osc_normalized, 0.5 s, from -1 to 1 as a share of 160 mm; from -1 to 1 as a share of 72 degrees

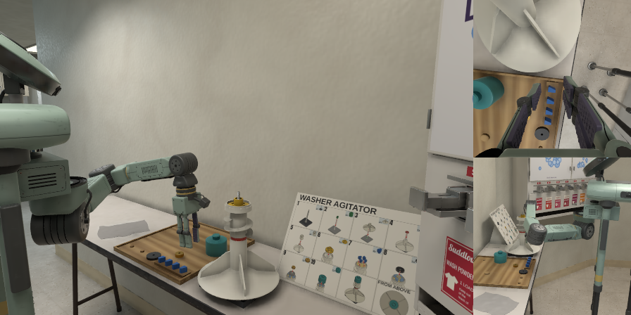R 574 -75 887, 2 -9 -100, -97 -23 0, 38. Base. Camera 7 -867 1305, 69 71 -16, 72 -70 0

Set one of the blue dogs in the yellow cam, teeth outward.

[-0.033, 0.149, -0.411, 0.059, 0.012, -0.075, 0.37, 0.000, 0.000, 0.000]
